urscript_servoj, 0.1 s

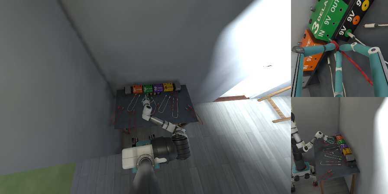R joints 15 25 -55 106 -22 -68 -112, 612 -99 101, 81 -5 -59, -58 4 -81, 9, tips 0 -18 199, 8 2 197, -7 2 197. Torso joints 482. Base. Camera 39 -16 1188, 47 -7 -88, -15 -99 0
servoj([0.2632, 0.4442, -0.9599, 1.8545, -0.3925, -1.1931, -1.9462])
rq_move(241)
set_thumb([0.000, -0.018, 0.199])
set_index([0.008, 0.002, 0.197])
set_middle([-0.007, 0.002, 0.197])
set_torso([0.482])
set_base([0.000, 0.000, 0.0000])

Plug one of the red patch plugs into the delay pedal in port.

servoj([0.2671, 0.4444, -0.9585, 1.8423, -0.3899, -1.1819, -1.9447])
rq_move(243)
set_index([-0.006, 0.002, 0.193])
set_middle([0.007, -0.002, 0.191])
